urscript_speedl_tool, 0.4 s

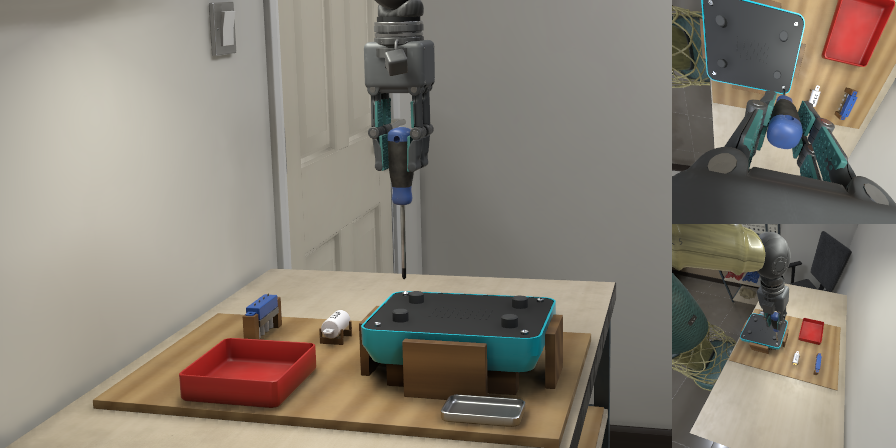R 78 208 1424, -1 100 0, -92 -1 39, 31. Base. Camera 1339, -1 20 98, 100 4 0

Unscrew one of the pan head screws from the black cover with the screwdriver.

speedl(in_tool([-0.002, -0.001, 0.007, 0.00, 0.00, 0.00]), a=5)
rq_move(255)
set_base([0.000, 0.000, 0.000])
